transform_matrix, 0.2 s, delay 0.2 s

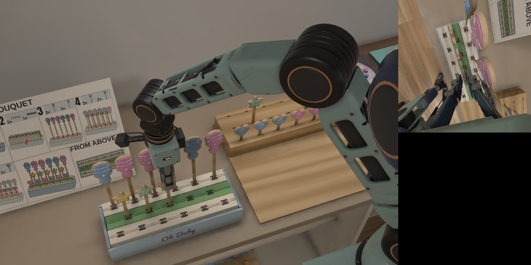R 415 359 195, 4 -1 -100, 100 0 4, 16. Base. Camera -210 452 1095, 62 -18 -76, -32 -95 -3
matrix: -0.004 0.999 0.036 0.415 1.000 0.004 -0.007 0.359 -0.007 0.036 -0.999 0.195; gripper: 0.016
base: 0.000 0.000 0.000

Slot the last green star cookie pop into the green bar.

matrix: -0.004 0.999 0.036 0.406 1.000 0.004 -0.007 0.341 -0.007 0.036 -0.999 0.236
